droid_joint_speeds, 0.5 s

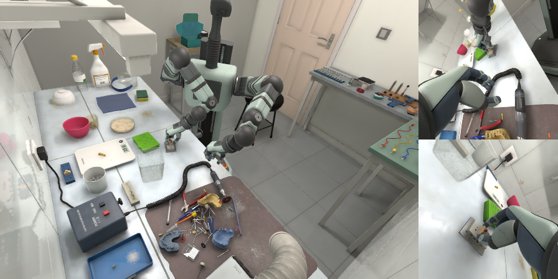R joints 132 -16 50 109 81 -28 74, 409 -109 33, -4 -18 -98, 41 -90 15, 8, tips 12 25 104, 15 53 106, 6 38 53, -8 36 47. L joints 123 18 37 64 12 -75 -110, 554 114 114, 0 -1 -100, 35 94 -1, 24, tips 12 -21 105, 20 -58 105, 5 -58 105, -8 -34 55. Torso joints 576. Base. Camera 1197 128 728, -78 -6 -62, -16 98 11

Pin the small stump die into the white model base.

[0.02, 0.02, -0.02, 0.03, -0.05, 0.01, 0.09, 1.00, 0.000, 0.005, -0.003, 0.002, -0.006, -0.003, 0.000, 0.000, 0.000, 0.000, 0.000, 0.000, 0.00, 0.00, 0.00, 0.00, 0.00, 0.00, 0.00, 0.70, 0.000, 0.000, 0.000, 0.000, 0.000, 0.000, 0.000, 0.000, 0.000, 0.000, 0.000, 0.000, 0.000, 0.000, 0.000, 0.000]
